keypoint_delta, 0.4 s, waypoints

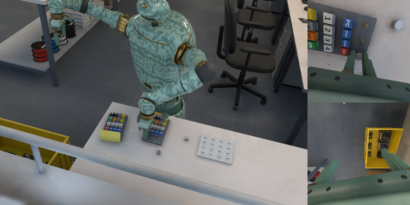R -474 823 1492, 0 100 0, -5 0 -100, 110. L 33 1041 982, 1 100 0, -29 0 -96, 18. Base. Camera 1817, 4 65 76, 100 -7 0

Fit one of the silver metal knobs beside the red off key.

R500500500 L502511500505500517495500482 B500500500
